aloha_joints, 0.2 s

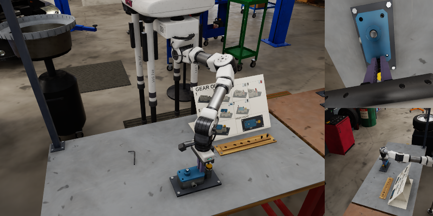R joints -12 100 113 68 71 73 -140, 836 -209 81, -1 0 -100, -100 3 1, 9. Torso joints 673. Base. Camera 1452 -618 872, -78 31 -55, 39 92 -3
[-0.205, 1.745, 1.981, 1.192, 1.241, 1.273, -2.441, 0.08, 0.673, 0.000, 0.000, 0.000]

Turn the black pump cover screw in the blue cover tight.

[-0.215, 1.721, 1.940, 1.194, 1.287, 1.298, -1.889, 0.00, 0.673, 0.000, 0.000, 0.000]
